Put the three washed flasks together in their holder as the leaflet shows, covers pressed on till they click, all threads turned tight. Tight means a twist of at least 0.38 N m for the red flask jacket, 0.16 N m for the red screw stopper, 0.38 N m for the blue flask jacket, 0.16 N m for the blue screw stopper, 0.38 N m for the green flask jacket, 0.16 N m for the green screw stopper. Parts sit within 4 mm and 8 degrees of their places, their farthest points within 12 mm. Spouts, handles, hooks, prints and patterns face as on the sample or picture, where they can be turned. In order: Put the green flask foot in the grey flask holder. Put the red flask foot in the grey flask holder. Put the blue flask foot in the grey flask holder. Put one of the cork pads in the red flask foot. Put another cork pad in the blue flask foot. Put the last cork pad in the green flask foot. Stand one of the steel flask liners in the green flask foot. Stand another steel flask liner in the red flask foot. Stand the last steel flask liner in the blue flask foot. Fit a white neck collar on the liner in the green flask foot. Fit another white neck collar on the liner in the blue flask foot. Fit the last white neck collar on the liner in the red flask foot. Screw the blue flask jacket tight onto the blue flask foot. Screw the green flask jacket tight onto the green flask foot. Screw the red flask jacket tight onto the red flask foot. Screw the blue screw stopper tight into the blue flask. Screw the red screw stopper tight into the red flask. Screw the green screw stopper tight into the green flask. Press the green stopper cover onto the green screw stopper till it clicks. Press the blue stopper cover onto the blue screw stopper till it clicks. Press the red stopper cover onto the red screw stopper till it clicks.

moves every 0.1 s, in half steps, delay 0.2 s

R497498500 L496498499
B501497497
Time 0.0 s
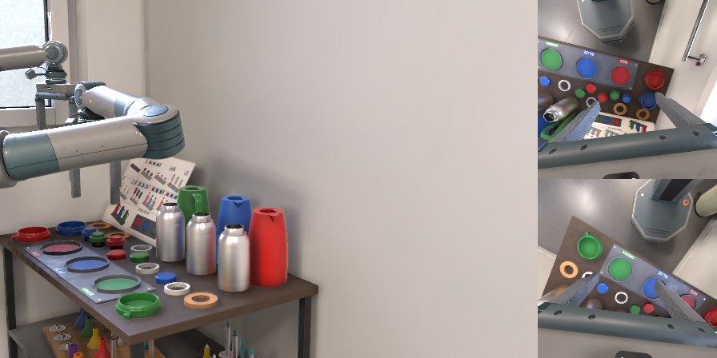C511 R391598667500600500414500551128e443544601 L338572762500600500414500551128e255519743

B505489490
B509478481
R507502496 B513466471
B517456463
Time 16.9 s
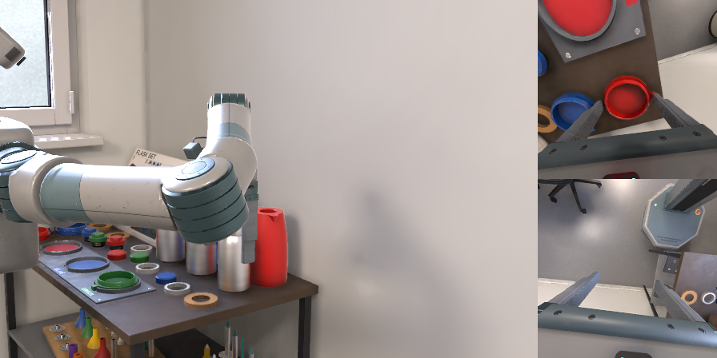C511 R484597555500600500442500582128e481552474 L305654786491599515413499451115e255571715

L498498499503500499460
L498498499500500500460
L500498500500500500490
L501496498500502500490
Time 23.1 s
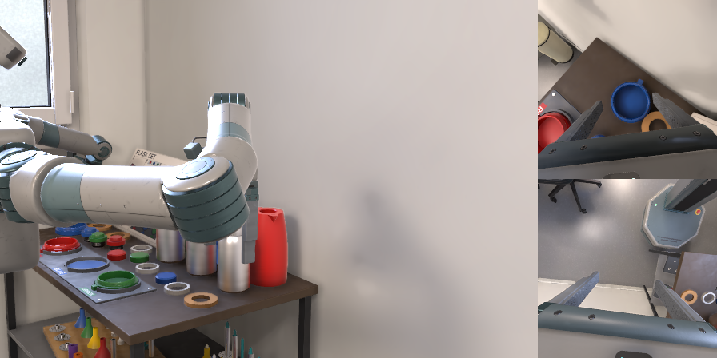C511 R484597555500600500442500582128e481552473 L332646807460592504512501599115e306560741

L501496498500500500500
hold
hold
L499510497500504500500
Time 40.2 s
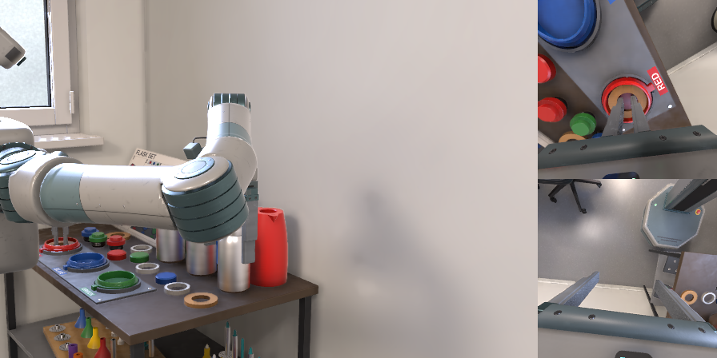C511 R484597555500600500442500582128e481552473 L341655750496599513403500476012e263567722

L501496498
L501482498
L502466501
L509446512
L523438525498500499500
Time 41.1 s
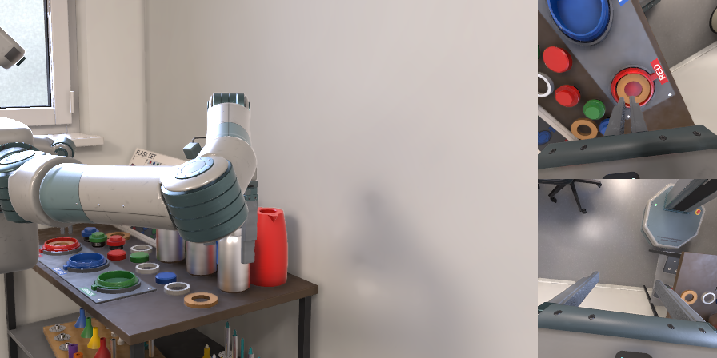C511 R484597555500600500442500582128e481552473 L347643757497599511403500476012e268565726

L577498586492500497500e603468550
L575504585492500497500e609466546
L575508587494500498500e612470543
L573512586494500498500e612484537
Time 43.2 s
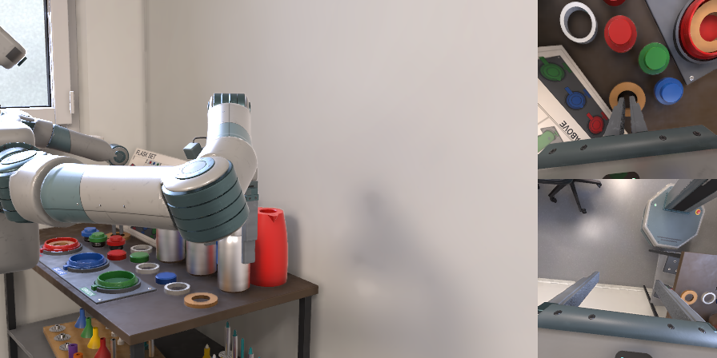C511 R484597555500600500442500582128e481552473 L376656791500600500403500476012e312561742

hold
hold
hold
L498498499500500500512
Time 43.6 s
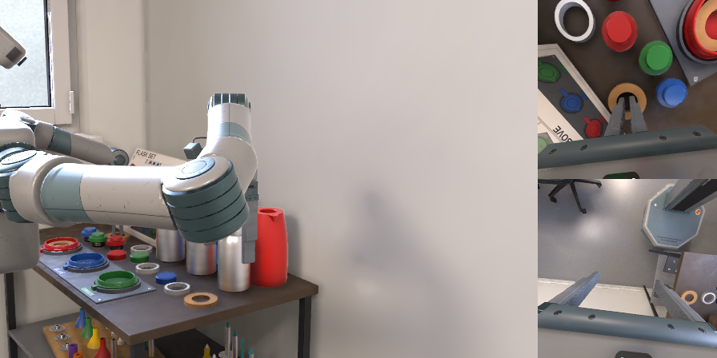C511 R484597555500600500442500582128e481552473 L376658790500600500403500476012e312561742

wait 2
L501498498
L501496498
L501480498
L499460496
L498434487
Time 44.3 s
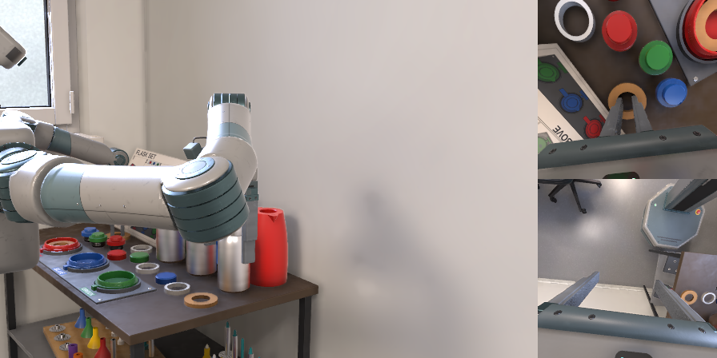C511 R484597555500600500442500582128e481552473 L376658791500600500403500476021e312561742

L497418473
L497412445500502500500e458470491
L493420419500504500500e445470486
L492442393
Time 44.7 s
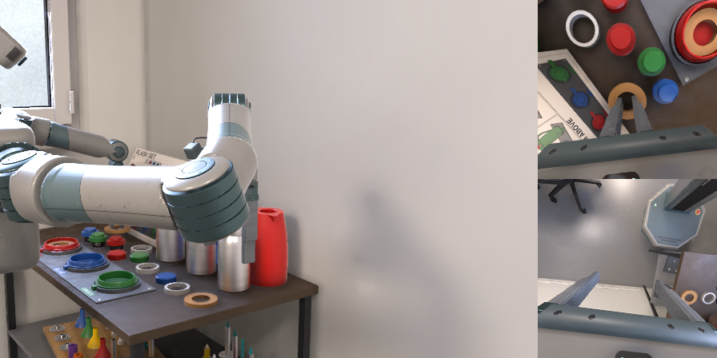C511 R484597555500600500442500582128e481552473 L376647788500600500403500476021e306557741

L491466380500504500500
L492486371
L492500369498504499500
L492510369497504501500
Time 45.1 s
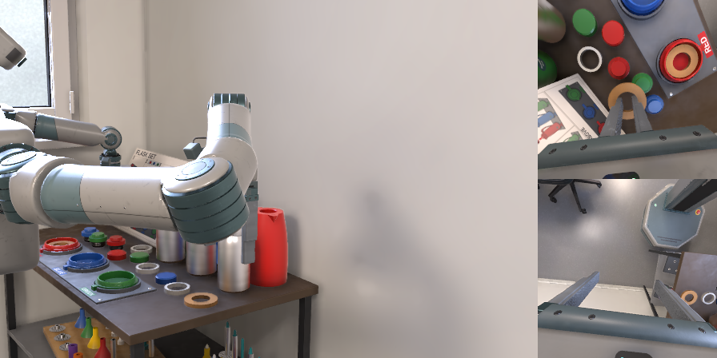C511 R484597555500600500442500582128e481552473 L375638770500600501402500478021e295555738

L492514369497504501500
L490516369497504501500
L491516367e492502497
L491518369498504499500
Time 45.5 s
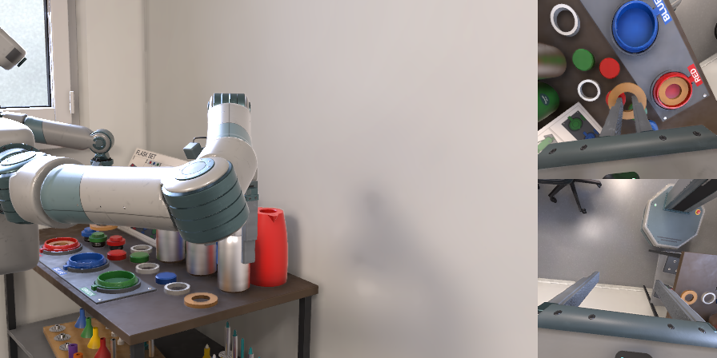C511 R484597555500600500442500582128e481552473 L374639748500600501402500480021e290558737

L492518371
L493520380
L494518395498502499500
L496518418
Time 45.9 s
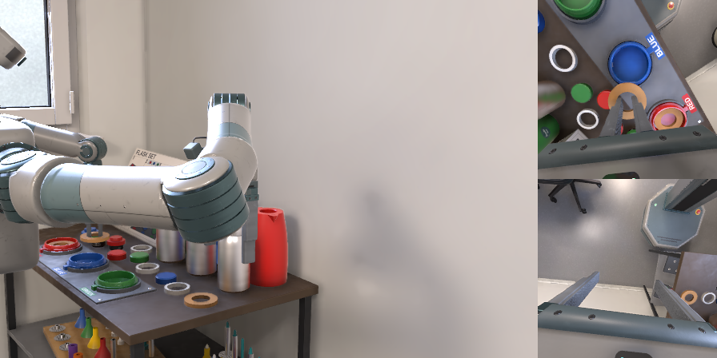C511 R484597555500600500442500582128e481552473 L372642725500600501402500482021e290558737

L496516441
L497510467
L497504484
L498500495498502499500
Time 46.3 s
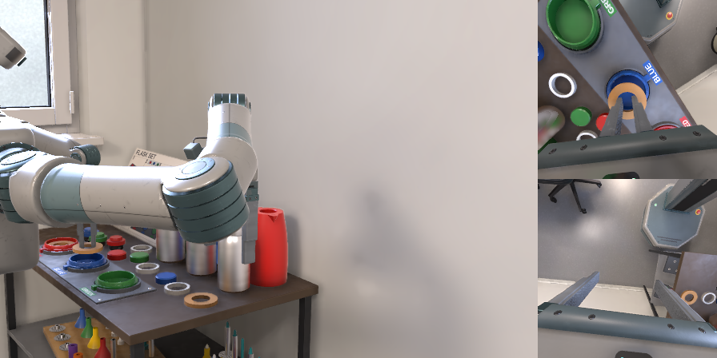C511 R484597555500600500442500582128e481552473 L372646712500600501402500483021e294559738

L499498497
hold
L500500500
L500510500
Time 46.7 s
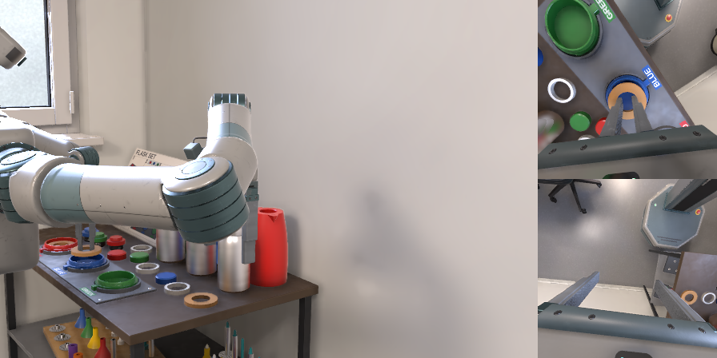C511 R484597555500600500442500582128e481552473 L372646711500600500401500483021e294559738

L498520499
L498524499e509498503
L497526501
L498526499
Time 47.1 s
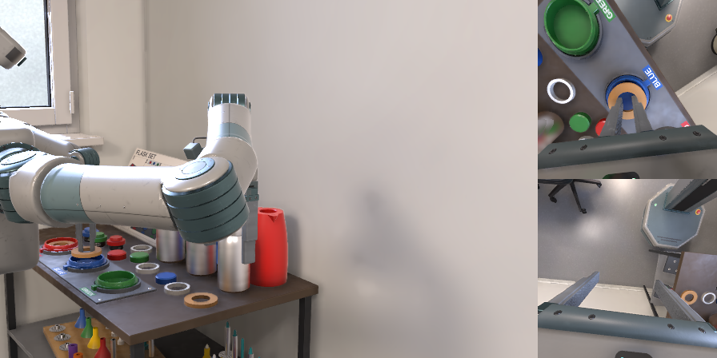C511 R484597555500600500442500582128e481552473 L372648711500600500401500484021e294559738

L498528499
L498524499
L498518499
hold
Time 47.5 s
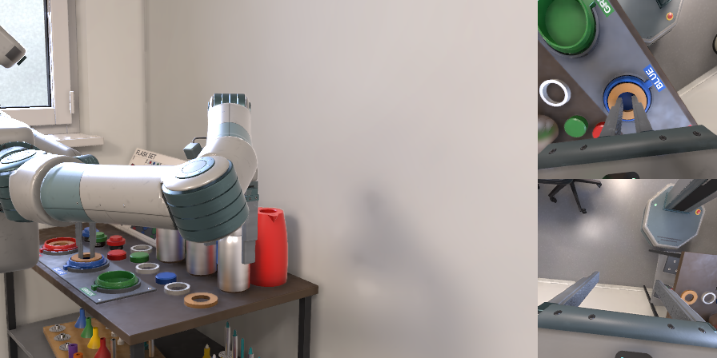C511 R484597555500600500442500582128e481552473 L372653711500600500401500484021e296560739

hold
hold
L500498500500500500490
hold
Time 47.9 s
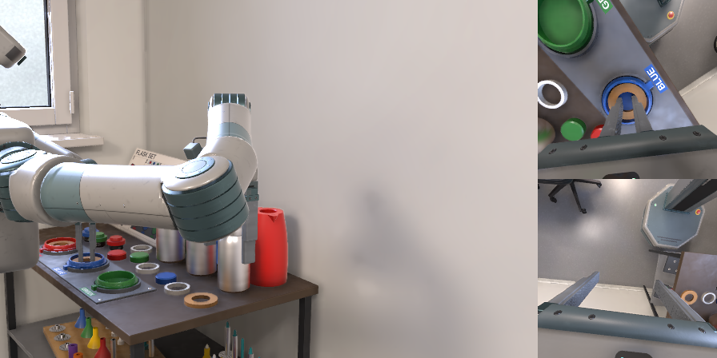C511 R484597555500600500442500582128e481552473 L372655711500600500401500484021e296560739

hold
hold
L499496497
L499482497
L501462496
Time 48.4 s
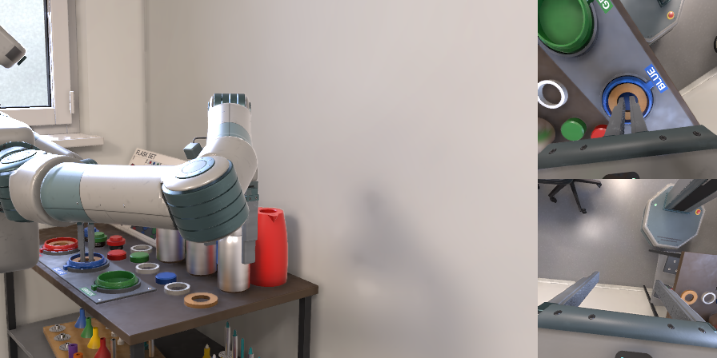C511 R484597555500600500442500582128e481552473 L372655711500600500401500484011e296560739

L517446487500504500500
L538440471500508500500
L567452452500512500500e597464521
L587468436500514500500
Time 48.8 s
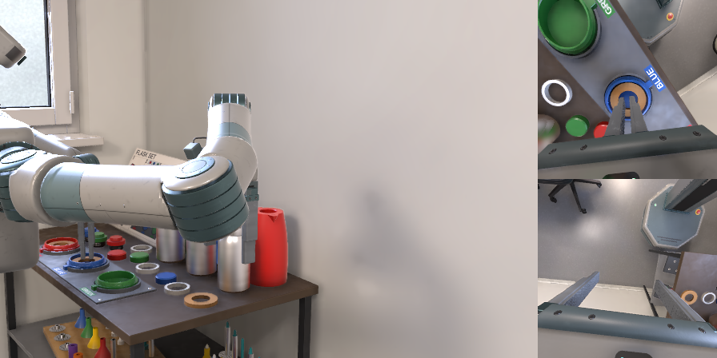C511 R484597555500600500442500582128e481552473 L373649710500600500401500485011e298558739

L601486428500518500500
L605494423500520500500
L605502421500522500500e668482500
L605504423498522499500e662486489
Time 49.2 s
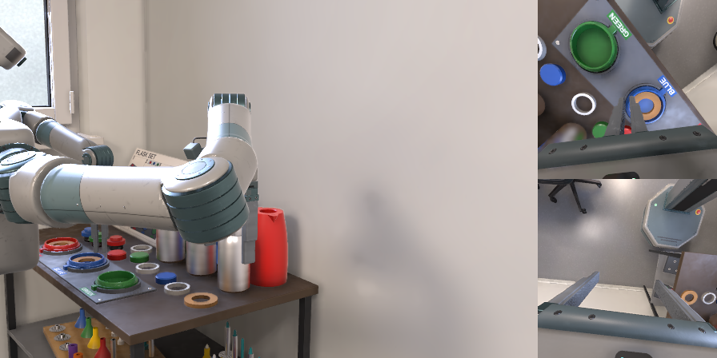C511 R485597555500600500442500582128e481552473 L389643699500600500400500494011e323552743

L607506424498524499500e657492479
L607508424498524499500e649498471
L605508423501524498500e643502463
L605508423501524498500e638504455
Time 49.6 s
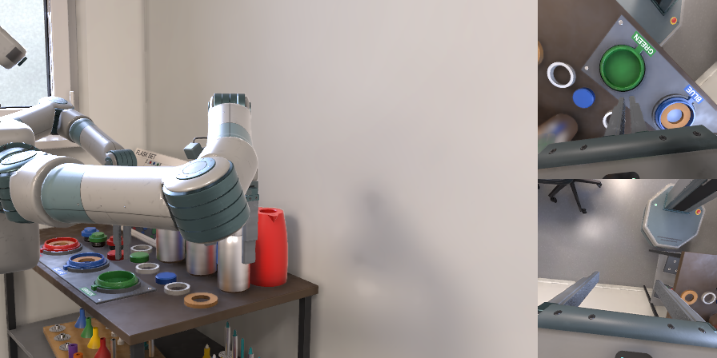C511 R484597555500600500442500582128e481552473 L408644686499600500400499508011e352550739

L607506424499524497500e633506446
L606506426499524497500
L604508425499524497500
L604510425499524497500
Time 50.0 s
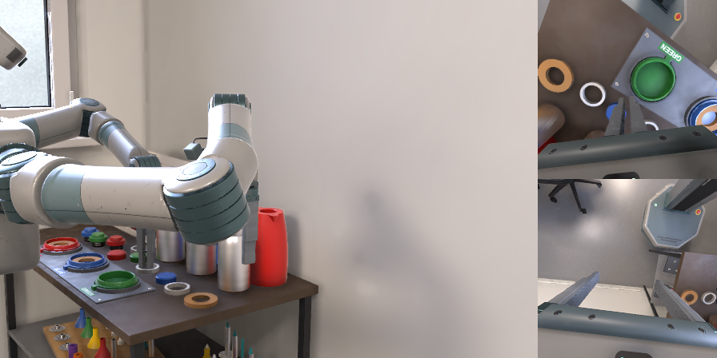C511 R485597555500600500442500582128e481552473 L427646673499600500402499522011e376551731

L604510425501522498500
L604508425501520498500e600512424
L595510433501518498500
L584510439499514497500
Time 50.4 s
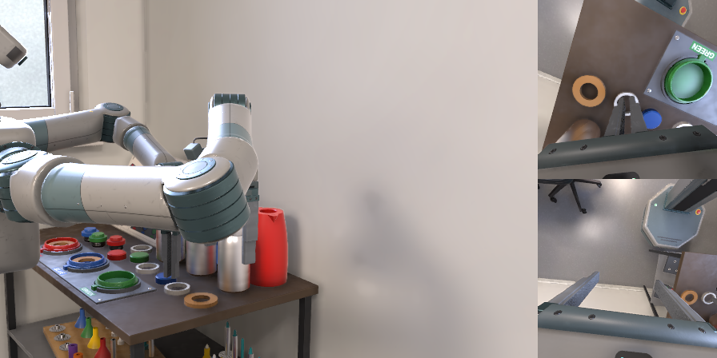C511 R485597555500600500442500582128e481552473 L445648660499600500407499536011e395554718

L564512453498510499500
L546512468499506497500
L526508482
L509502493501502498500
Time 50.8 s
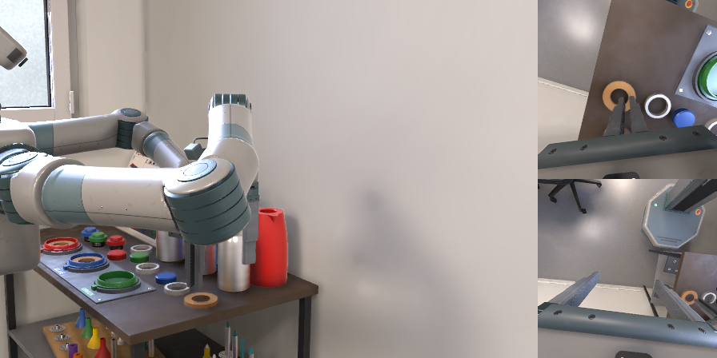C511 R485597554500600500442500582128e481552473 L460650649499600500410499543011e406557708

hold
hold
hold
hold
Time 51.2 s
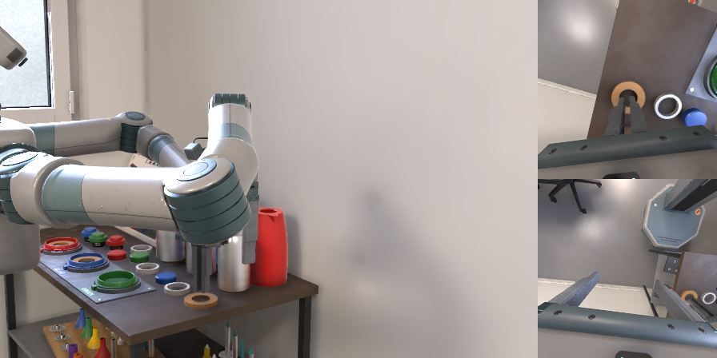C511 R484597555500600500442500582128e481552473 L462651648500600500410500544011e407557707

hold
L497498503
hold
hold
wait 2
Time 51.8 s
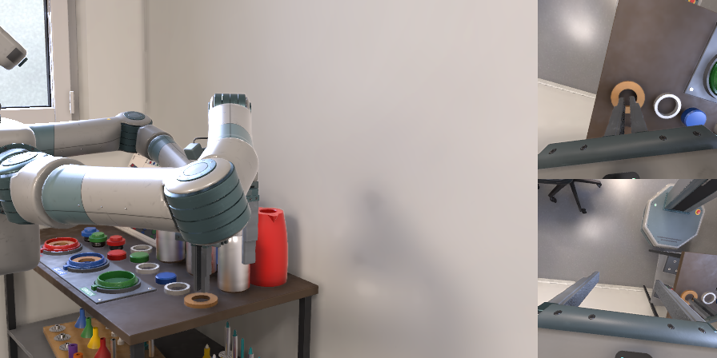C511 R484597555500600500442500582128e481552473 L462651648500600500410500544011e407557707

L496510501
L496522501
L495532502
L496530501
L497524501
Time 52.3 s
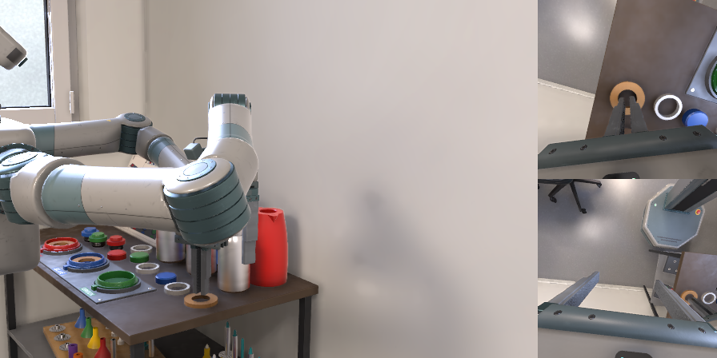C511 R484597554500600500442500582128e481552473 L462654648500600500410500544011e407560707

L498516499
hold
hold
L497500501
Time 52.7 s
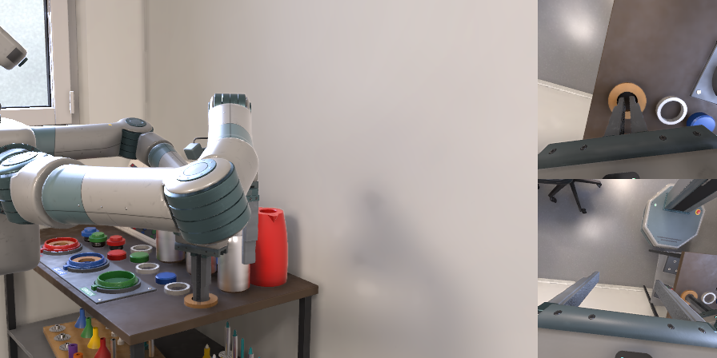C511 R485597555500600500442500582128e481552473 L462658648500600500410500544011e407562707

hold
hold
L497498501498500499513
Le500498500
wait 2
